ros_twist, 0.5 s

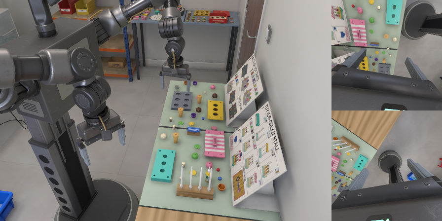R 415 -258 436, 0 0 -100, -46 -89 0, 110. L 450 262 345, 0 0 -100, -100 -8 0, 110. Base. Camera 797 -694 1019, -30 72 -62, 93 37 -2

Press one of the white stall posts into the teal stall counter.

right_twist: {linear: {x: -0.002, y: -0.003, z: 0.001}, angular: {x: 0.00, y: 0.00, z: -0.02}}
right_gripper: {position: 0.110}
left_twist: {linear: {x: 0.002, y: -0.003, z: 0.001}, angular: {x: 0.00, y: 0.00, z: 0.00}}
left_gripper: {position: 0.110}
cmd_vel: {linear: {x: 0.000, y: 0.000}, angular: {z: -0.484}}
